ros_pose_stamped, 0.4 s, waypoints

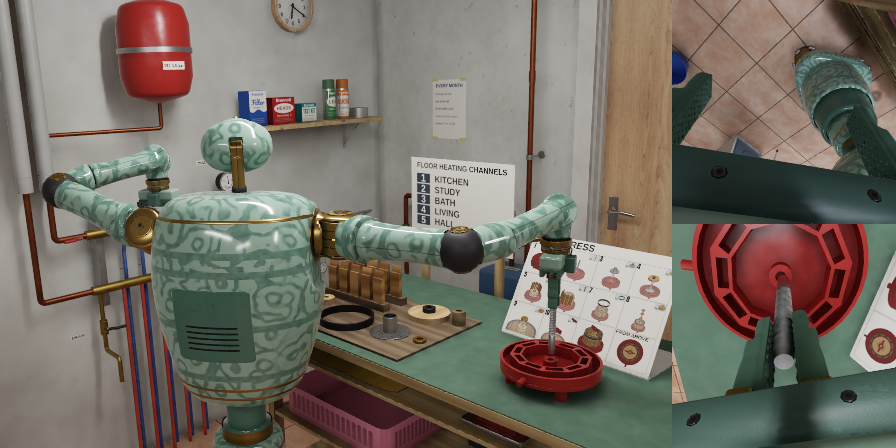R 115 -727 198, 0 -1 -100, 96 -28 1, 16. L 361 376 295, 0 0 -100, 0 -100 0, 110. Base. Camera -1390 -565 714, 95 22 -21, 22 -98 -3
right_pose: {position: {x: 0.1152, y: -0.7269, z: 0.1979}, orientation: {x: 0.801, y: 0.599, z: -0.001, w: 0.004}}
right_gripper: {position: 0.0155}
left_pose: {position: {x: 0.3607, y: 0.3758, z: 0.2953}, orientation: {x: 1.000, y: 0.001, z: 0.000, w: 0.000}}
left_gripper: {position: 0.1100}
base: {forward: 0.0000, left: 0.0000, turn_left: 0.000}

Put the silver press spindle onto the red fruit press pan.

right_pose: {position: {x: 0.1148, y: -0.7264, z: 0.1945}, orientation: {x: 0.800, y: 0.600, z: 0.000, w: 0.004}}
right_gripper: {position: 0.0000}
left_pose: {position: {x: 0.3608, y: 0.3758, z: 0.2953}, orientation: {x: 1.000, y: 0.000, z: 0.000, w: 0.000}}
base: {forward: 0.0000, left: 0.0001, turn_left: 0.000}
